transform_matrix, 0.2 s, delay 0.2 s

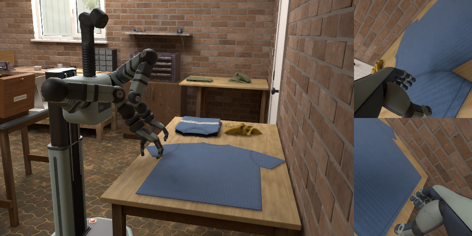R 477 -317 959, 0 0 -100, 100 2 0, 54, tips 13 5 105, 18 72 105, 4 72 105, -10 72 102. L 379 121 869, 0 0 -100, -93 -36 0, 57, tips 13 -5 105, 17 -75 105, 4 -75 105, -10 -74 102. Base. Camera 849 -1475 1438, -22 94 -26, 97 23 2
right matrix: -0.017 1.000 0.003 0.477 1.000 0.017 -0.003 -0.317 -0.003 0.003 -1.000 0.959; gripper: 0.054; thumb: 0.013 0.005 0.105; index: 0.018 0.072 0.105; middle: 0.004 0.072 0.105; ring: -0.010 0.072 0.102
left matrix: 0.359 -0.933 -0.001 0.379 -0.933 -0.359 0.002 0.121 -0.003 0.000 -1.000 0.869; gripper: 0.057; thumb: 0.013 -0.005 0.105; index: 0.017 -0.075 0.105; middle: 0.004 -0.075 0.105; ring: -0.010 -0.074 0.102
base: 0.000 0.000 0.000

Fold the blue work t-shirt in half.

right matrix: -0.017 1.000 0.005 0.470 1.000 0.017 -0.003 -0.333 -0.003 0.005 -1.000 0.889; gripper: 0.043; thumb: 0.013 0.011 0.105; index: 0.018 0.066 0.105; middle: 0.004 0.066 0.105; ring: -0.010 0.066 0.102
left matrix: 0.360 -0.933 -0.001 0.368 -0.933 -0.360 0.002 0.119 -0.003 0.000 -1.000 0.851; gripper: 0.043; thumb: 0.013 -0.017 0.104; index: 0.017 -0.067 0.106; middle: 0.004 -0.070 0.105; ring: -0.010 -0.068 0.102
